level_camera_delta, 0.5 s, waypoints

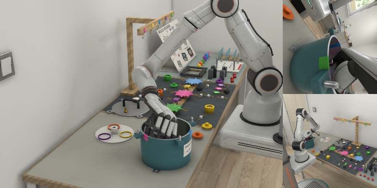R 36 721 1260, -31 83 -46, 80 -4 -60, 44, tips 21 21 177, 21 112 178, 9 61 105, -14 59 92, -30 54 83. Base. Camera 790, -1 37 93, 100 3 0

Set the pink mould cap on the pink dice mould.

R499477501500500500504t501497500i500500500m500500501r500499501l500501501 B500500500
